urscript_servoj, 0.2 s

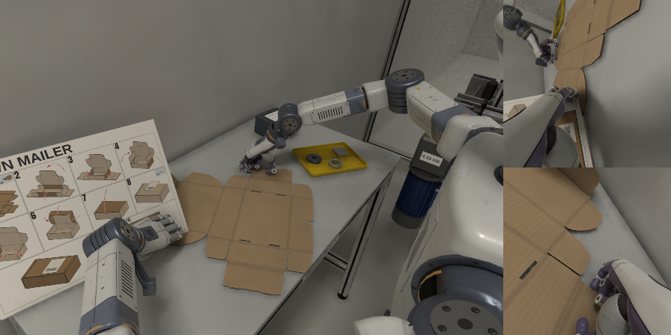R joints 90 55 -112 84 88 -39 8, 610 -325 0, -14 -6 -99, 91 39 -15, 28, tips 16 17 107, 16 77 107, 6 43 74, -10 41 66, -22 39 59. L joints 70 39 -83 78 107 -44 -86, 642 127 13, 45 -9 -89, 18 98 -1, 96, tips 15 36 106, 21 -129 107, 4 -130 108, -13 -131 104, -31 -125 83. Torso joints 689. Base. Camera 171 491 675, 41 -71 -57, -84 -54 7
servoj([1.5621, 0.9587, -1.9595, 1.4667, 1.5373, -0.6889, 0.1340]) # right
rq_move(180) # right
set_thumb([0.016, 0.017, 0.107]) # right
set_index([0.016, 0.077, 0.107]) # right
set_middle([0.006, 0.043, 0.074]) # right
set_ring([-0.010, 0.041, 0.066]) # right
set_little([-0.022, 0.039, 0.059]) # right
servoj([1.2219, 0.6886, -1.4547, 1.3600, 1.8728, -0.7734, -1.5048]) # left
rq_move(0) # left
set_thumb([0.015, 0.036, 0.106]) # left
set_index([0.021, -0.129, 0.107]) # left
set_middle([0.004, -0.130, 0.108]) # left
set_ring([-0.013, -0.131, 0.104]) # left
set_little([-0.031, -0.125, 0.083]) # left
set_torso([0.689])
set_base([0.000, 0.000, 0.0000])

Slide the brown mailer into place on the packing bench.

servoj([1.5534, 0.9612, -1.9716, 1.4754, 1.5209, -0.6893, 0.1573]) # right
set_thumb([0.016, 0.016, 0.106]) # right
set_index([0.015, 0.077, 0.109]) # right
set_middle([0.006, 0.044, 0.075]) # right
set_little([-0.021, 0.039, 0.059]) # right
servoj([1.2264, 0.6781, -1.4590, 1.3424, 1.8662, -0.7757, -1.4946]) # left
set_thumb([0.014, 0.036, 0.106]) # left
set_index([0.022, -0.129, 0.108]) # left
set_ring([-0.015, -0.127, 0.107]) # left
set_little([-0.030, -0.125, 0.084]) # left
set_base([0.000, 0.000, -0.0004])
